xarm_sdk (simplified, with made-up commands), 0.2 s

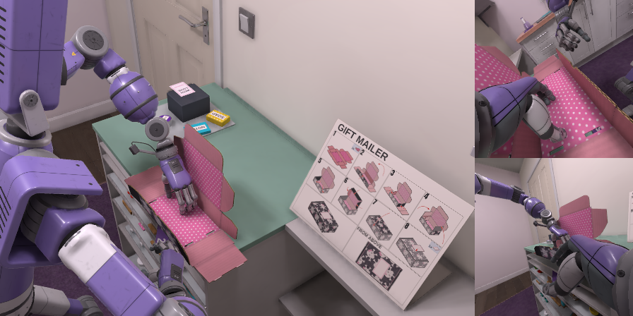R 251 -121 842, -18 81 -56, 78 47 42, 48, tips 15 15 125, 21 78 125, 4 78 125, -12 79 122. L 421 52 817, -4 0 -100, -5 100 0, 64, tips 15 -10 124, 21 -91 126, 4 -87 124, -13 -92 121. Base. Camera -14 -875 1817, 45 63 -64, 82 -57 1
right.set_servo_cartesian([251.3, -120.8, 842.5, 143.4, -45.6, 148.8])
right.set_gripper_position(424)
right.move_thumb(14.7, 15.4, 124.7)
right.move_index(20.9, 78.0, 125.5)
right.move_middle(4.1, 78.5, 125.2)
right.move_ring(-12.5, 79.1, 121.8)
left.set_servo_cartesian([420.6, 51.8, 816.8, 179.8, -2.2, -176.9])
left.set_gripper_position(567)
left.move_thumb(15.2, -10.0, 124.5)
left.move_index(21.5, -90.8, 125.6)
left.move_middle(4.5, -87.4, 123.9)
left.move_ring(-12.5, -92.3, 121.2)
base.move(0.0, 0.0, 0.0)

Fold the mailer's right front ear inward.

right.set_servo_cartesian([250.2, -137.8, 838.7, 146.8, -54.4, 151.7])
right.set_gripper_position(425)
right.move_thumb(14.7, 16.3, 124.2)
right.move_index(21.4, 78.3, 124.7)
right.move_middle(4.1, 78.5, 125.1)
left.set_servo_cartesian([418.4, 55.3, 802.6, 180.0, -2.8, -176.8])
left.set_gripper_position(648)
left.move_thumb(14.6, -3.2, 124.8)
left.move_index(21.3, -90.5, 125.6)
left.move_middle(3.8, -91.1, 125.3)
left.move_ring(-12.6, -92.5, 121.2)
